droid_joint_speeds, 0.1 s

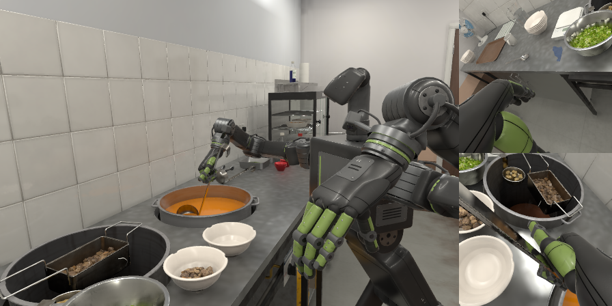R joints 75 74 -50 121 92 -85 58, 399 -252 189, -21 36 -91, 97 -4 -24, 0, tips 63 97 79, 22 36 65, 5 39 72, -12 41 78, -29 43 48. L joints 115 84 -76 104 89 -92 20, 411 434 289, 0 0 -100, -100 0 0, 96, tips 15 12 123, 21 -106 124, 4 -106 125, -13 -107 122, -28 -104 102. Torso joints 441. Camera 667 768 510, -29 -94 -19, -95 31 -3

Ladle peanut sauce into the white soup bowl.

[-0.19, 0.12, -0.07, 0.07, -0.09, 0.23, -0.06, 1.00, 0.000, 0.000, 0.000, 0.000, 0.000, 0.000, 0.000, 0.000, 0.000, 0.000, 0.000, 0.000, 0.000, 0.000, 0.000, 0.00, 0.00, 0.00, 0.00, 0.00, 0.00, 0.00, 0.00, 0.000, 0.000, 0.000, 0.000, 0.000, 0.000, 0.000, 0.000, 0.000, 0.000, 0.000, 0.000, 0.000, 0.000, 0.000, 0.000]
